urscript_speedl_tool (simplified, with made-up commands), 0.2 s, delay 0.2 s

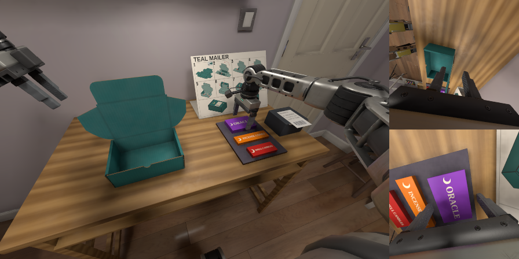R 218 389 512, 0 100 0, -29 0 96, 103. L -372 185 332, 33 94 7, -31 4 95, 40. Base. Head -17 41. Camera 434, 0 66 75, 100 0 0

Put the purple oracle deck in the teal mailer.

right: speedl(in_tool([-0.003, 0.000, 0.017, 0.00, 0.00, 0.00]), a=5)
right: rq_move(15)
left: speedl(in_tool([0.000, 0.000, 0.000, 0.00, 0.00, 0.00]), a=5)
left: rq_move(163)
set_base([0.000, 0.000, 0.00])
set_head([0.00, 0.00])
